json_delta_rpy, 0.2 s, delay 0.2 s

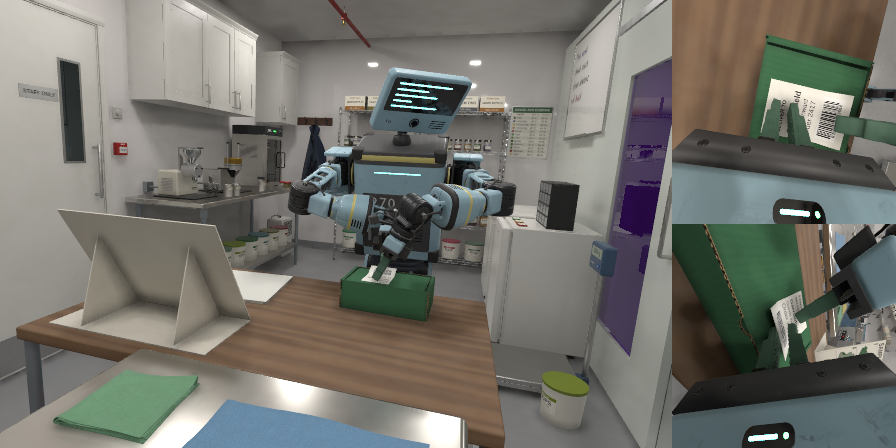R 498 27 960, 85 4 -53, 53 -3 85, 13. L 579 23 956, 0 -42 -91, -100 5 -3, 12. Base. Camera 1659 198 1280, -95 -26 -17, -27 96 4

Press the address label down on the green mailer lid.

{"right": {"position": {"x": -5.2, "y": 0.3, "z": 0.9}}}
